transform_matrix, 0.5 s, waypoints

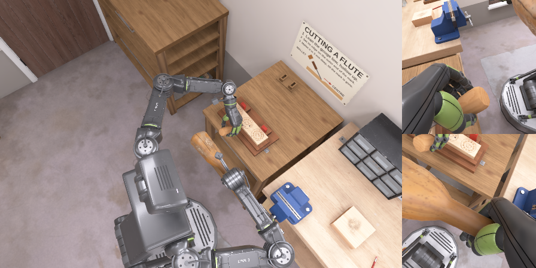R 304 37 1053, -44 11 -89, 88 23 -41, 0, tips 13 52 118, 20 40 121, 5 35 118, -11 44 118, -28 47 108. L 421 275 984, -41 -11 -91, -33 94 3, 32, tips 5 -21 123, 22 -67 125, 4 -69 125, -12 -68 122, -28 -66 109. Base. Camera 107 -254 2278, 14 39 -91, 93 -37 -2
right matrix: -0.161 0.882 -0.443 0.304 0.967 0.231 0.107 0.037 0.197 -0.411 -0.890 1.053; gripper: 0.000; thumb: 0.013 0.052 0.118; index: 0.020 0.040 0.121; middle: 0.005 0.035 0.118; ring: -0.011 0.044 0.118; little: -0.028 0.047 0.108
left matrix: -0.851 -0.331 -0.407 0.421 -0.314 0.943 -0.111 0.275 0.420 0.034 -0.907 0.984; gripper: 0.032; thumb: 0.005 -0.021 0.123; index: 0.022 -0.067 0.125; middle: 0.004 -0.069 0.125; ring: -0.012 -0.068 0.122; little: -0.028 -0.066 0.109
base: 0.000 0.000 0.000

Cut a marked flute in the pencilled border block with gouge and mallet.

right matrix: -0.228 0.864 -0.448 0.321 0.949 0.300 0.094 0.024 0.216 -0.404 -0.889 1.057; thumb: 0.017 0.077 0.103; index: 0.017 0.020 0.108; ring: -0.011 0.043 0.119; little: -0.027 0.047 0.108
left matrix: -0.831 -0.382 -0.404 0.423 -0.360 0.924 -0.133 0.267 0.424 0.035 -0.905 0.993; gripper: 0.017; thumb: 0.017 -0.064 0.107; index: 0.020 -0.047 0.118; middle: 0.004 -0.056 0.120; ring: -0.012 -0.061 0.120
